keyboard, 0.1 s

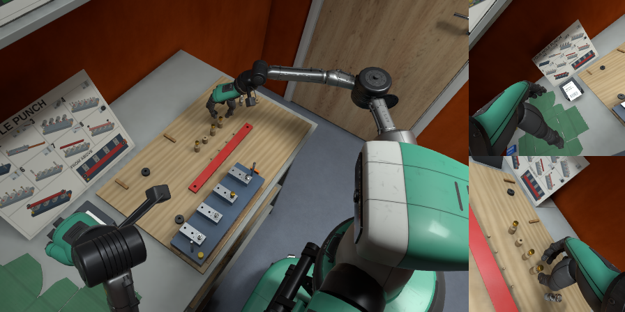R 29 893 774, -1 100 0, -100 -1 7, 25, tips 15 26 125, 24 66 126, 7 66 125, -10 40 66, -21 39 60. L -188 593 192, 0 100 0, 83 0 -56, 96, tips 15 12 123, 21 -106 124, 4 -106 125, -13 -107 122, -28 -104 102. Base. Camera 1813, 7 83 56, 100 -8 0

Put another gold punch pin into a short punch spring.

R> f4 w1 x1
